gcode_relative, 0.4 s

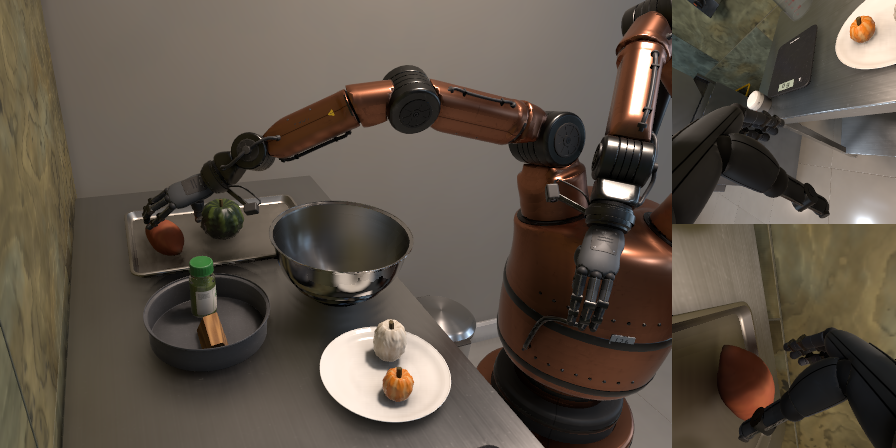R 423 -805 81, -14 -51 -85, 85 -50 16, 81, tips 13 -10 103, 18 89 104, 3 90 105, -11 90 102. L 422 -78 140, 0 0 -100, -100 0 0, 81, tips 13 10 103, 18 -89 104, 3 -89 105, -11 -90 102. Camera 1158 -184 590, -82 -32 -47, -39 92 6

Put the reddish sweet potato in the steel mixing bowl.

T1 G91 G1 X-1.1 Y-4.8 Z-9.5 A-0.5 B0.6 C0.5 S80.6
